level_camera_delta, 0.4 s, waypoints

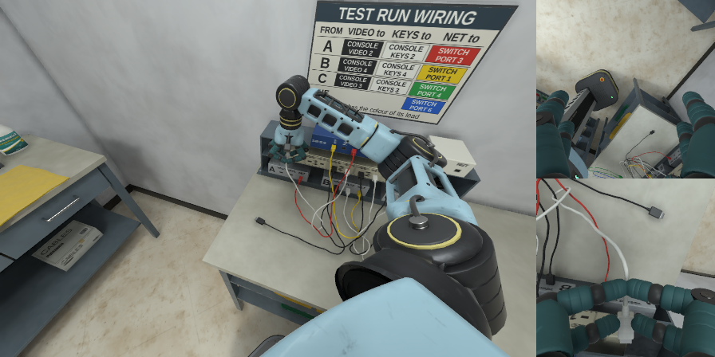R 62 411 490, 0 100 2, -99 0 14, 0, tips 19 -5 109, 19 7 109, -19 13 108, -19 -13 108. L -494 73 99, 0 100 0, -22 0 97, 112, tips 19 66 131, 19 -66 131, -19 -66 131, -19 66 131. Base. Head -38 45. Camera 647, 0 71 71, 100 0 0

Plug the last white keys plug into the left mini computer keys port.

R507661531502523499500t500512488i500481482m500484486r500516486 L500500500500500500500 B500500500
